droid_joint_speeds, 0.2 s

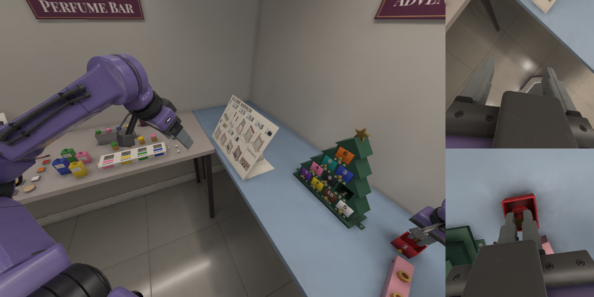R joints 119 61 45 85 -65 -78 88, 575 -462 923, 18 -17 -97, -70 -71 0, 12. L joints 155 77 63 120 -38 -110 64, 439 299 1199, 45 -12 -88, -25 -97 0, 72. Torso joints 741. Base. Camera 130 33 1469, 72 30 -62, 38 -93 0

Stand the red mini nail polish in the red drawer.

[-0.14, -0.05, -0.06, -0.03, -0.10, 0.23, -0.03, 0.90, 0.00, 0.01, 0.00, 0.01, 0.00, -0.01, 0.00, 0.23, 0.000, 0.000, 0.000, 0.00]
